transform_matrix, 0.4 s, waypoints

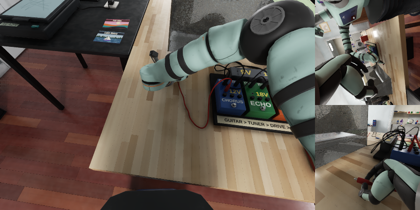R 627 -95 29, 67 0 -74, -1 -100 0, 2, tips 14 26 90, 16 45 92, 6 37 57. L 436 370 272, 75 -36 -55, 43 90 -1, 11, tips 14 -23 91, 14 -56 92, 5 -36 62. Base. Head -1 44. Camera 193 0 473, 54 -2 -84, -2 -100 1
right matrix: 0.741 -0.005 0.671 0.627 -0.004 -1.000 -0.003 -0.095 0.671 -0.001 -0.741 0.029; gripper: 0.002; thumb: 0.014 0.026 0.090; index: 0.016 0.045 0.092; middle: 0.006 0.037 0.057
left matrix: -0.504 0.426 0.751 0.436 0.230 0.905 -0.358 0.370 -0.832 -0.008 -0.554 0.272; gripper: 0.011; thumb: 0.014 -0.023 0.091; index: 0.014 -0.056 0.092; middle: 0.005 -0.036 0.062
base: 0.000 0.000 0.000
head: -0.024 0.769

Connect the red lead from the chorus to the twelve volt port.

right matrix: 0.742 -0.006 0.671 0.626 -0.004 -1.000 -0.004 -0.095 0.671 0.000 -0.742 0.115; gripper: 0.000; thumb: 0.015 0.031 0.088; index: 0.017 0.039 0.089; middle: 0.006 0.037 0.053
left matrix: -0.505 0.425 0.751 0.436 0.230 0.905 -0.358 0.370 -0.832 -0.008 -0.555 0.272; thumb: 0.014 -0.022 0.091; index: 0.014 -0.057 0.091
